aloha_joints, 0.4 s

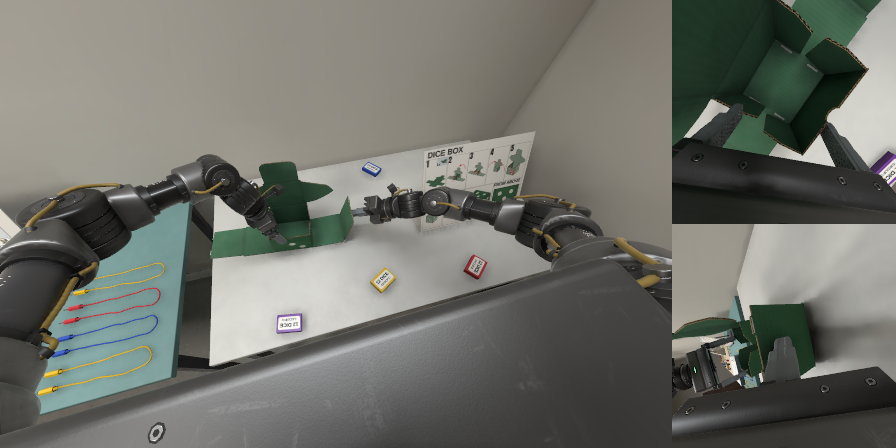R joints 39 47 -70 88 -20 3 123, 562 -202 101, 45 70 -56, -6 -60 -80, 0. L joints 71 15 -93 77 -63 -15 70, 564 66 117, 11 -23 -97, -97 -25 -6, 106. Torso joints 942. Base. Camera 116 -19 765, 53 -14 -84, -26 -97 0
[1.240, 0.265, -1.621, 1.338, -1.096, -0.254, 1.225, 0.96, 0.682, 0.820, -1.221, 1.533, -0.353, 0.057, 2.142, 0.00, 0.942, 0.000, 0.000, 0.000]

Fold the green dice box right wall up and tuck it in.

[1.237, 0.260, -1.622, 1.304, -1.096, -0.225, 1.202, 1.00, 0.663, 0.685, -1.238, 1.280, -0.323, 0.146, 2.053, 0.00, 0.942, 0.000, 0.000, 0.001]
